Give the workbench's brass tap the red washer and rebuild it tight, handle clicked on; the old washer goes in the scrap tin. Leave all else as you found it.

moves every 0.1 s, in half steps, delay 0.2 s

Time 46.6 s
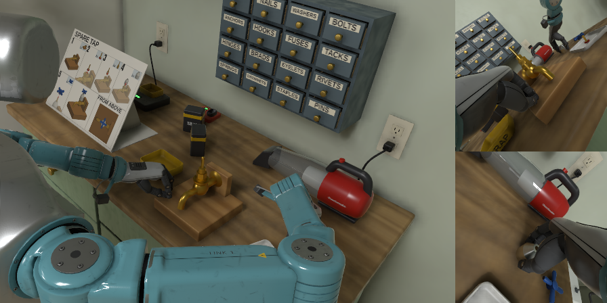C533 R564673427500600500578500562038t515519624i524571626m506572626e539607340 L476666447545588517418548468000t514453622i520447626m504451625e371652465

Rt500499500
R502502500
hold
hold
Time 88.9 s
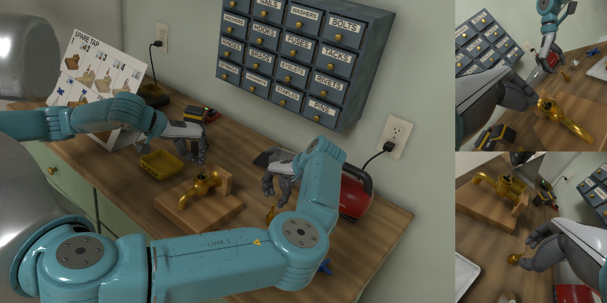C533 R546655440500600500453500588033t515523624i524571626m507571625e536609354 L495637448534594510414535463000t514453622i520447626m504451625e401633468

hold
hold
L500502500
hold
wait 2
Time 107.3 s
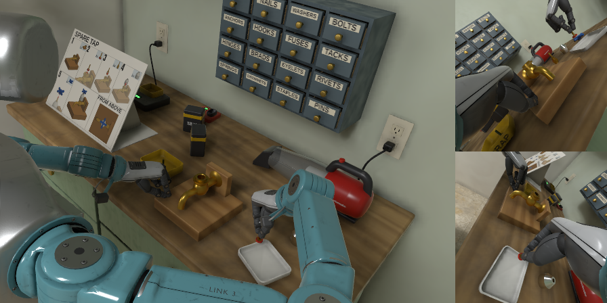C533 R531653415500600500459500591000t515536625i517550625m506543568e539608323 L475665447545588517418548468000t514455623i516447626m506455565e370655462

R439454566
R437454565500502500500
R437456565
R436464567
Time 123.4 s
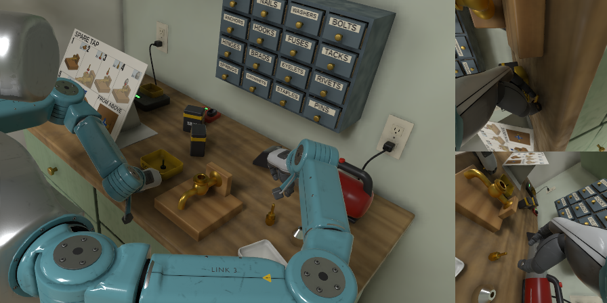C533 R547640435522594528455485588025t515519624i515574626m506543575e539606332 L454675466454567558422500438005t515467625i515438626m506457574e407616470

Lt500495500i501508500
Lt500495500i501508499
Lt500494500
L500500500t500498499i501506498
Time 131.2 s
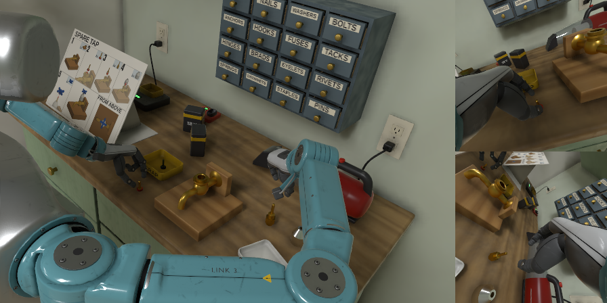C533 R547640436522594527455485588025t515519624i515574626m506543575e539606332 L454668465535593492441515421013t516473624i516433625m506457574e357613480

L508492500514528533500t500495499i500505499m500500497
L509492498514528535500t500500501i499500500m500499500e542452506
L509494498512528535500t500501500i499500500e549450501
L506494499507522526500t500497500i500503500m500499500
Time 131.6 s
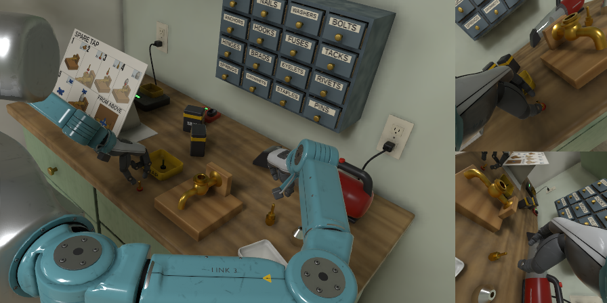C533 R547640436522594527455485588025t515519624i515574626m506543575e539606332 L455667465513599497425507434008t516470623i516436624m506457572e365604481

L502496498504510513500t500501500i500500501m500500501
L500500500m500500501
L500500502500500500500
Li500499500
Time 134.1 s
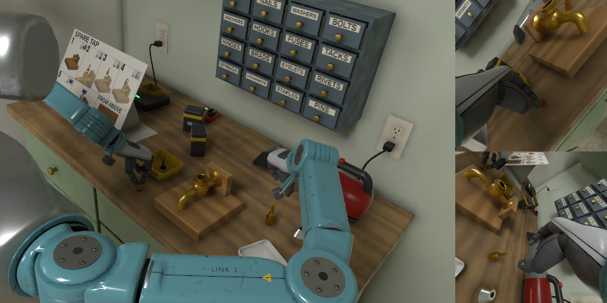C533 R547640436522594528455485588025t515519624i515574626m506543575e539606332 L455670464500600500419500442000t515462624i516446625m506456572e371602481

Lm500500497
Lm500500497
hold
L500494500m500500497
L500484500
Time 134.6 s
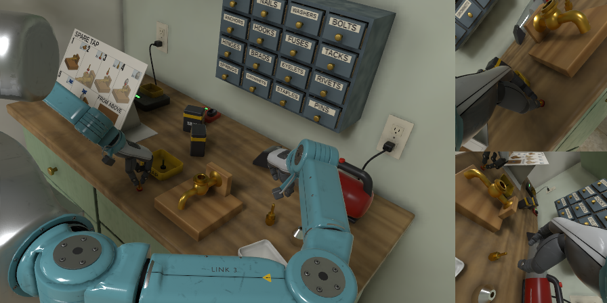C533 R547640436522594528455485588025t515519624i515574626m506543575e539606332 L455670464500600500419500442000t515462625i516445626m506456568e371602481

L500468500
L500454500m500499498
L500458500
L500478500
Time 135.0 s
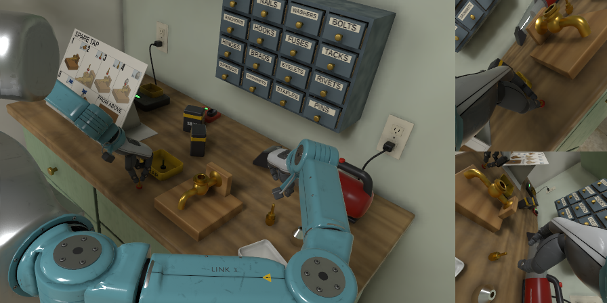C533 R547640436522594528455485588025t515519624i515574626m506543575e539606332 L455664464500600500419500442000t515462625i516445626m507456566e370599481

hold
hold
hold
hold
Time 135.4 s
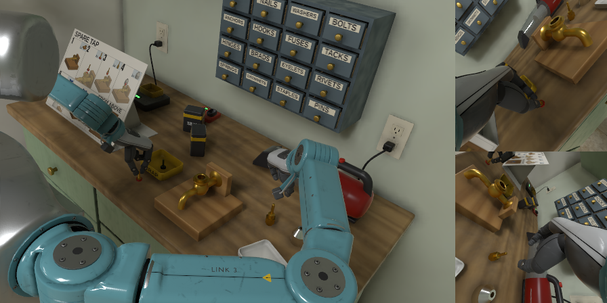C533 R547640436522594528455485588025t515519624i515574626m506543575e539606332 L455661464500600500419500442000t515462625i516445626m507455565e369597480

L531476487500502502500e535476496
L561450477500506502500
L579436470502508500500
L577436470500506498500
L575438471500506500500
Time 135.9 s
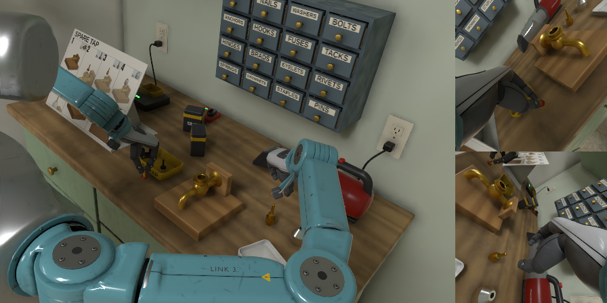C533 R547640436522594527455485588025t515519624i515574626m506543575e539606332 L463654461499600500417499444000t515462625i516445626m507455565e380592479

L574440473500506500500e568464476
L579448468500508498500e571470469
L586460467500508498500e576482465
L590484466500508500500e582498463
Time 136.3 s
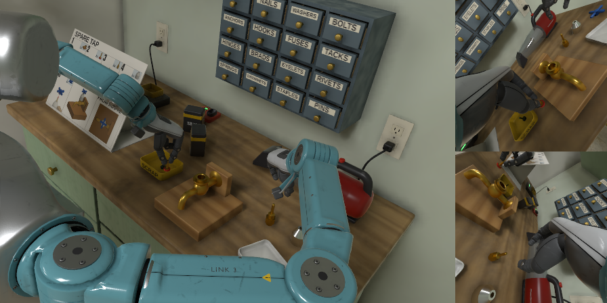C533 R547640436522594527455485588025t515519624i515574626m506543575e539606332 L480641455500600500415500448000t515462625i516445626m507455565e395585474

L586502467500506498500e576508461
L555508478500504498500
hold
hold
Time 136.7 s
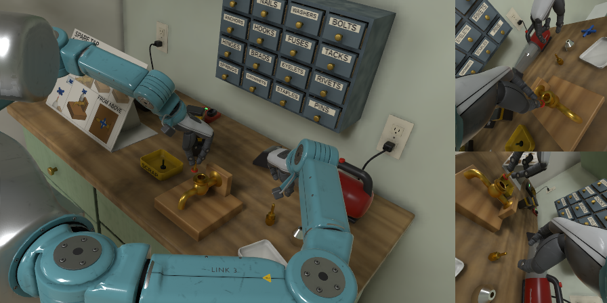C533 R547640435522594527455485588025t515519624i515574626m506543575e539606332 L498638448499600500412500453000t515462625i516445626m507455565e409585466

hold
L500502500
hold
L500502500
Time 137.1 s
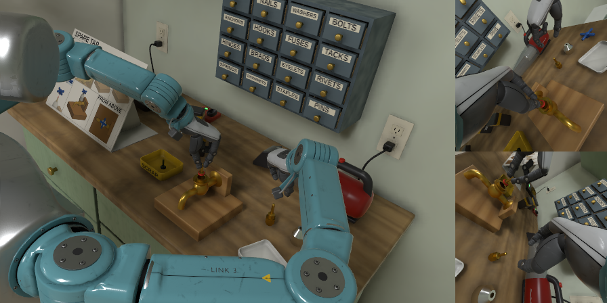C533 R547640436522594528455485588025t515519624i515574626m506543575e539606332 L498639448500600500412500453000t515462625i516445626m507455565e409585466

L500506502
L502510502
L502514500
L500518500
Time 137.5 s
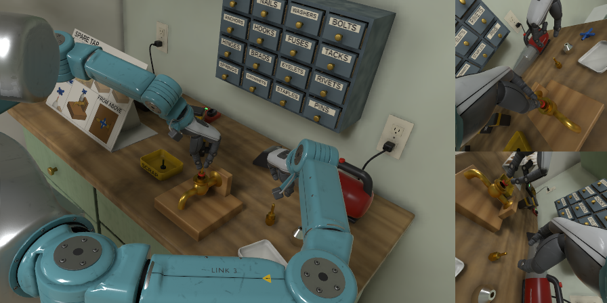C533 R547640435522594528455485588025t515519624i515574626m506543575e539606332 L498640448500600500412500453000t515462625i516445626m507455565e410586466

L498524500
L500524500
L500518500
L500510500
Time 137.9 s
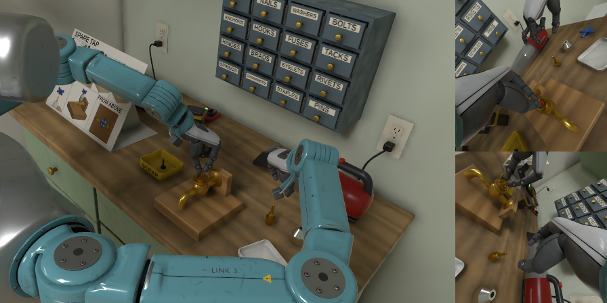C533 R547640436522594528455485588025t515519624i515574626m506543575e539606332 L499644448500600500412500453000t515462625i516445626m507455565e410589467

hold
hold
hold
Lt501499499i500498500m500501503
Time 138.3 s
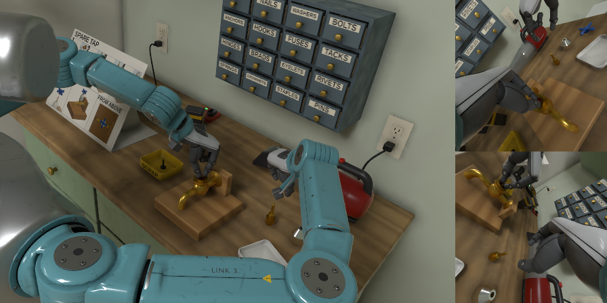C533 R547640435522594528455485588025t515519624i515574626m506543575e539606332 L499646448500600500412500453000t515462625i516445626m507455565e410589467

Lt500516503i500482503m499503520
Lt499531502i502465502m498483548
Lt500541500i505456499m498453556
Lt501536497i505471498m500443540
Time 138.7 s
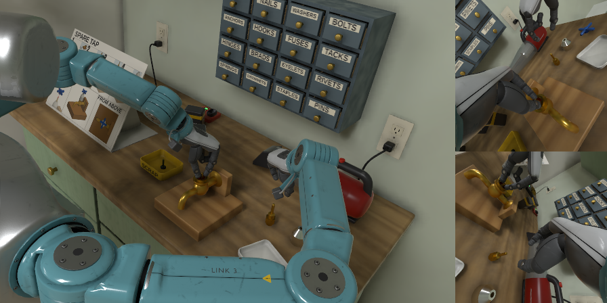C533 R547640435522594528455485588025t515519624i515574626m506543575e539606332 L498646448500600500412500453015t515474627i516430628m506458585e410589467

Lt501525496i506481496m502457515
Li504491498m502480501
Li503495498m501487499
Lm500491500
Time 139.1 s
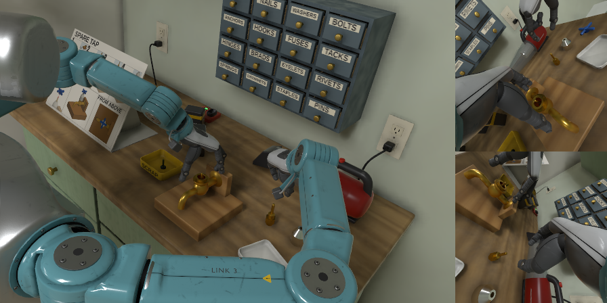C533 R547640436522594528455485588025t515519624i515574626m506543575e539606332 L499646448500600500412500453096t516511623i523398625m506401625e410589467

Lm500494500
hold
R500502500 L500498500
R499522504504508503500 L500474500
R498544510505518505500 L498446500t499494501i500499499m500502500
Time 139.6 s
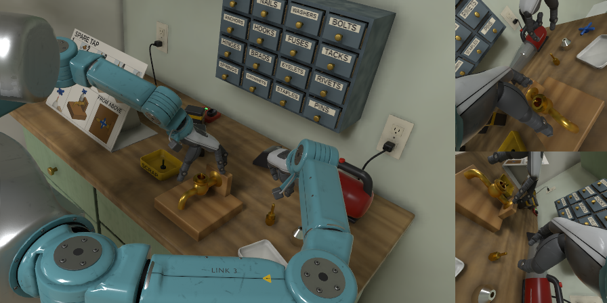C533 R547640436522594528455485588025t515519624i515574626m506543575e539606332 L499646448500600500412500453096t516512623i524399626m506394625e410589467

R496556511507522507500 L484444501503502493500t499491501i500502499m500505500e475466505
R496554511507520507500 L465460500510504481500i500501499m500505500
R497536507505514505500 L449492499513506474500t500494500i500501499m500505500
L442522497514508470500t500494500i500504499m500505500
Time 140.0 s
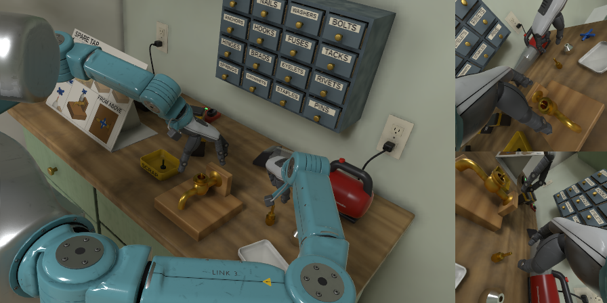C533 R547649437522593528467480592025t515519624i515574626m506543575e539610331 L497636448504600502411505454092t515506624i524401626m506397625e405584469

L440544497514508470500t500494500i500506500m500505500
L438554496514508470500t500493500i500506500m500505500
L438564496514508468500t500493500i500506500m500505500
L442570495514510470500t500493500i500506500m500505500
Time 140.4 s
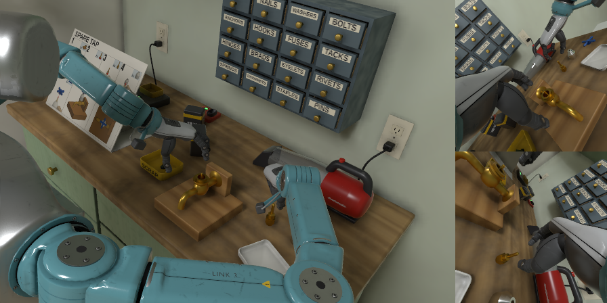C533 R546652438522593529471478593025t515519624i515574626m506543575e539611331 L485641448526596512413529460079t515499624i524406625m506403625e391591477

L462550497510506481500t500494500i500506500m500505500
L486520499503502493500t500495500i500506500m500505500
L500502500t500495500i500506500m500505500
Lt500495500i500506500m500505500
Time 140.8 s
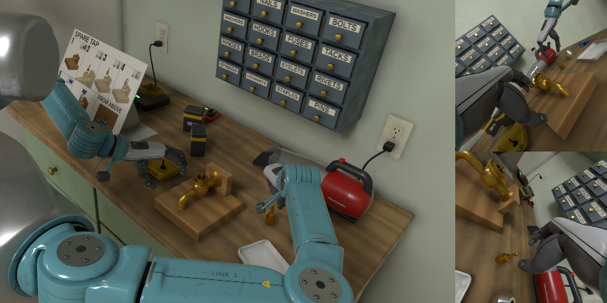C533 R546652438522593529471478593025t515519624i515574626m506543575e539611331 L475652447543588517418547467065t515491624i524413625m506409625e382605480

Li500505500m500505500
Rt500499500i500503500m500500501 Lt500496500i500505500m500505500
Rt500492501i501511501m499502513 Lt500497500i500505500m500505500
Rt500481501i504521501m498516535 Lt500497500i500505500m500505500
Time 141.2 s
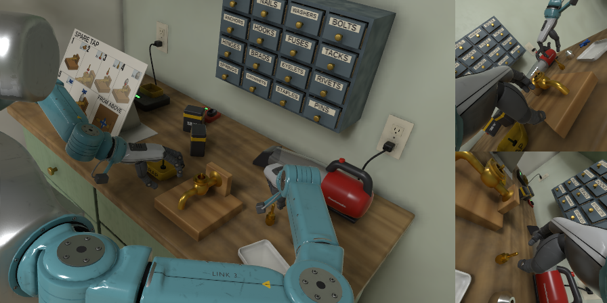C533 R546652438522593529471478593025t515519624i515574626m506543575e539611331 L476652447543588517418547467053t515485624i524420625m506415625e382605480

Rt500473499i506523500m499547547 Lt500497500i500505500m500505500
Rt500476497i505519498m499558537 Lt500497500i500504500m500505500
Rt500485497i505513497m502545516 Lt500497500i500504500m500505500
Rm502526502 Lt500497500i500504500m500505500
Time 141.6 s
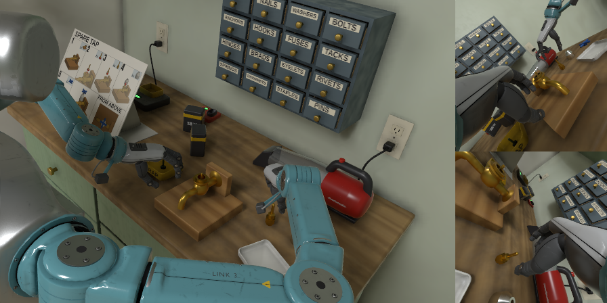C533 R546652438522593529471478593080t515494625i520599626m505581623e539611331 L476652447543589517418547467043t515482624i523426625m506421625e382605480

Lt500497500i500504500m500505500
Ri501501500 Lt500497500i500504500m500505500
Lt500496500i500504500m500505500
Li500504500m500505500
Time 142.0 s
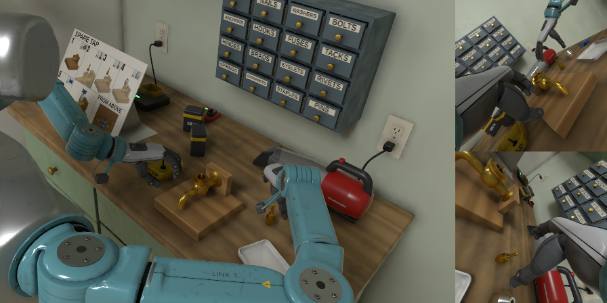C533 R546652438522593529471478593096t515488623i523606624m506606625e539611331 L476652447543589517418547467036t515479624i523430625m506427625e382605480

Lt500496500i500504500m500505500
R500502500498500502500t500510501i500495501m500495500 L500510500t500496500i500504500m500505500e504502499
R500508502495498503500t500516502i500490501m500490500 L500538500t500496500i500504500m500505500e506518499
R501512504491498504500t500517501i500488501m500488500 L500558500502500498500t500496500i500504500m500505500
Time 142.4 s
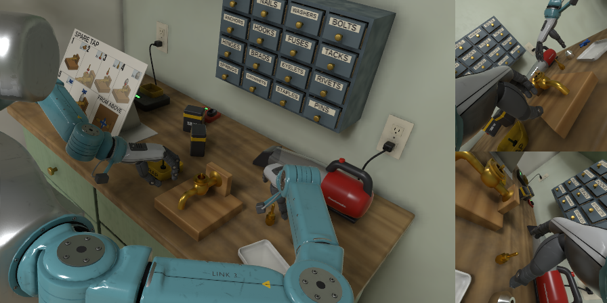C533 R546652438522593529471478593096t515488623i524606624m506606625e539611331 L476652447543588517418547467027t515475624i523435625m506433625e382605480

R501514504491498506500t500514500i500488500m500488500 L500562500t500496500i500504500m500505500
R501514504491498506500t500512500i500488500m500488500 L500552500t500496500i500504500m500505500
R502516502491498506500t500512500i500488500m500488500 L500536500t500496500i500504500m500505500
R501516504488498508500t500511500i500488500m500488500 L500530500t500500501i500505500m500505500
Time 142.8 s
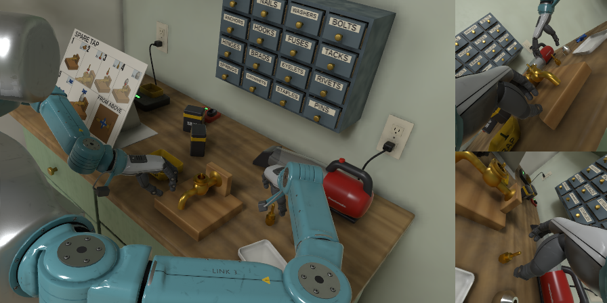C533 R546655439517596523471483594066t515509624i523589625m506591625e539611335 L476664447544588518418548468011t515466623i524440625m506439625e383613479

R503516507488498508500t500504500i500488500m500488500 L502524502t500503502i500505500m500505500
R503516507491498506500t500502500i500495500m500495500e498496522 L502520502t500506503i500505500m500505500
R501516504491498506500t500502500i500495500m500495500 Lt499507504i500505500m500505500
R501514504491498506500m500497500 Lt499507504m500504500
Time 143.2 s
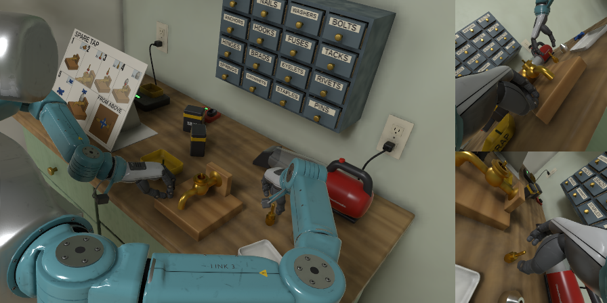C533 R546658439512598516470488595045t515517624i523577625m506578625e538612340 L476666447545588518418548468000t516455620i524445625m506444625e382615479

R503516505491498506500m500498500 Lt499507504
R505516505491498506500t500499500m500499500 Lt500506503
R503516507490498508500t500503500i500498500m500498500 Lt500505503
R503518507488498508500t500501500i501500500m500499500 Lt500504503
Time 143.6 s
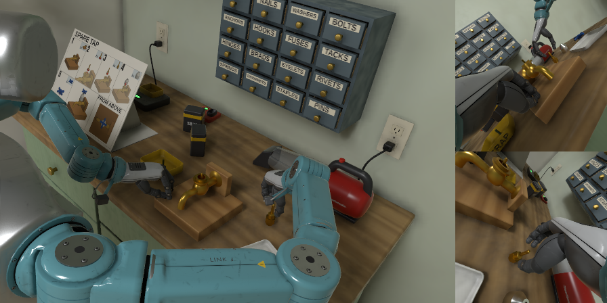C533 R546661439507599509469494595040t515519624i523574625m506575625e538612344 L475666447545588518418548468000t516453621i524446626m506447626e382615479

R503520505488498508500i500501500
R503528505491498506500i500501500 Lt500507502i499505498m500503498
R501540504 Lt500500499i498508497m500507496
R502544502498500502500t500504500i500496500m500496500 Lt501493497i497511496m499510495
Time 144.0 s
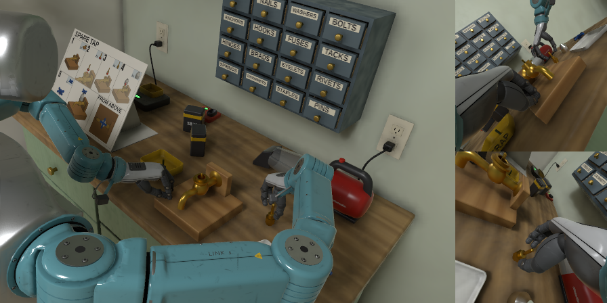C533 R546665440501600502468498595038t515520624i524574625m506574625e536614350 L475666447545587518419548468000t516452622i525446627m506446627e382615479

R502530502i500498500m500498500 Lt501490496i497512496m499511495
R502516502t500501500m500499500 Lm499511495
Rt500502500i500498500m500499500
Rt500509498i500495499m500495499 L499514504497500504500
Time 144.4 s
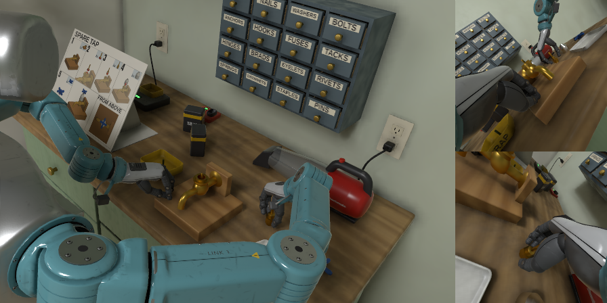C533 R546672440500600500467500595033t515523624i524571625m506571625e535617351 L476666447545587518419549468000t515452621i525449626m506448625e383615479

Rt500501500i500499500m500499500
Rt500506499i500497499m500497499
Rt500500501i500498501m500498501
Rt500502500i500496500m500496500
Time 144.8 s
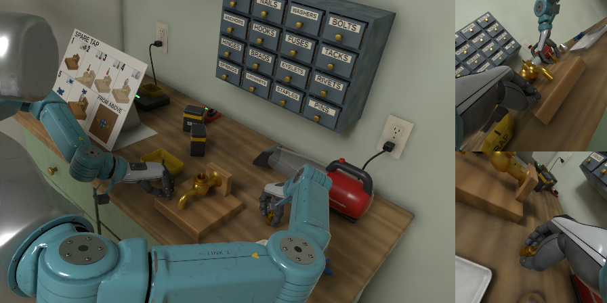C533 R546672440500600500468500595027t515527624i524569625m506569625e535617351 L476666447545588518418548468000t516452622i525449626m506449625e382615479

Rt500502501m500496501
Rt500503500i500494500m500495500
Rt500501500m500499500
R500502500t500501500i500499500m500498500
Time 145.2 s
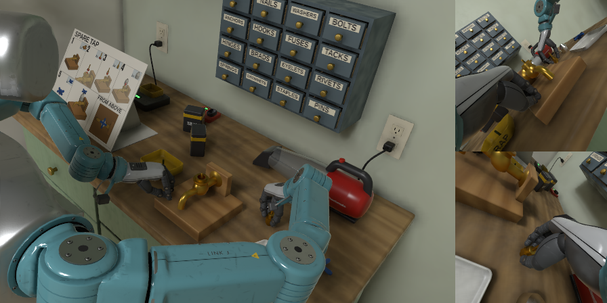C533 R546672440500600501468500595021t515529625i524564626m506565626e535617351 L476666447545588518418548468000t516452622i525449626m506449625e382615479

Rt500509498i499498499m500496498
Rt501514496i499496498m500493497
hold
Rt501513496i499495498m500492497
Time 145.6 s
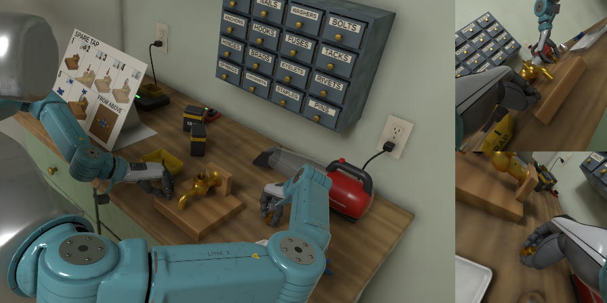C533 R546672440500600500468500595018t516531624i523563625m506564625e536617351 L476666447545588518418548468000t516452622i525449626m506449625e382615479

hold
Rt500513496
R502500502
Ri499494499
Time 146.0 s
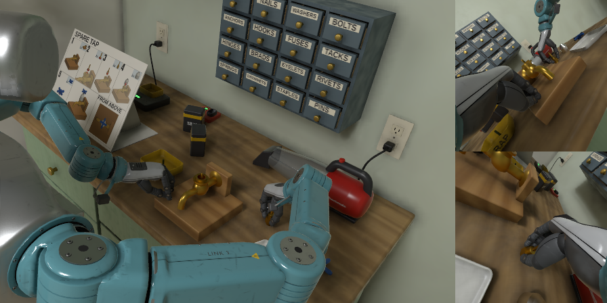C533 R546672440500600500468500595017t516531624i523562625m507564625e535617351 L476666447545588518418548468000t516452622i525449626m506449625e382615479

Rt500514496m499491497
hold
hold
R502490502t500515496
